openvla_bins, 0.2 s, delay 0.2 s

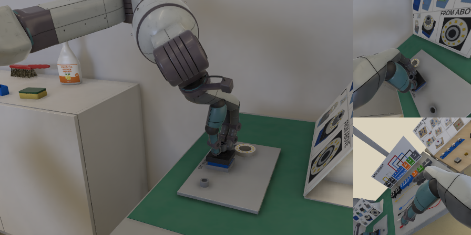R -277 96 123, 66 7 74, 57 59 -56, 119, tips 21 -14 152, 30 130 154, 6 130 155. L 103 63 760, 4 93 37, -61 32 -73, 16, tips 21 -39 153, 34 -76 154, 9 -75 155. Camera 406, -4 -93 -37

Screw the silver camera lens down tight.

128 128 128 128 128 128 255 128 128 128 128 128 128 128 128 128 128 128 127 130 202 157 1 128 125 128 128 129 128 128 128 128
